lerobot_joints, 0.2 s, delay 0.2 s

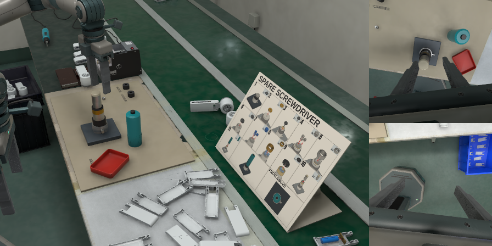R joints 100 64 -75 134 110 -104 73, 408 -309 236, 0 0 -100, 0 -100 0, 128. L joints 102 36 -91 98 100 -94 94, 616 181 209, 1 0 -100, 52 -86 0, 62. Torso joints 594. Base. Camera 651 -1083 897, 16 81 -56, 98 -19 0
{"right_j1.pos": 100.2, "right_j2.pos": 64.0, "right_j3.pos": -75.2, "right_j4.pos": 134.2, "right_j5.pos": 110.3, "right_j6.pos": -103.6, "right_j7.pos": 73.3, "right_grip.pos": 100, "left_j1.pos": 102.4, "left_j2.pos": 36.0, "left_j3.pos": -91.2, "left_j4.pos": 98.5, "left_j5.pos": 100.0, "left_j6.pos": -94.2, "left_j7.pos": 94.0, "left_grip.pos": 49, "t1.pos": 594.2, "forward.pos": 0.0, "left.pos": 0.0, "turn_left.pos": 0.0}

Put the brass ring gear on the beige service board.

{"right_j1.pos": 100.3, "right_j2.pos": 63.9, "right_j3.pos": -75.2, "right_j4.pos": 134.2, "right_j5.pos": 110.3, "right_j6.pos": -103.7, "right_j7.pos": 73.4, "right_grip.pos": 100, "left_j1.pos": 101.9, "left_j2.pos": 38.8, "left_j3.pos": -91.3, "left_j4.pos": 102.6, "left_j5.pos": 100.2, "left_j6.pos": -94.1, "left_j7.pos": 95.3, "left_grip.pos": 49, "t1.pos": 594.1, "forward.pos": 0.1, "left.pos": -0.1, "turn_left.pos": 0.0}
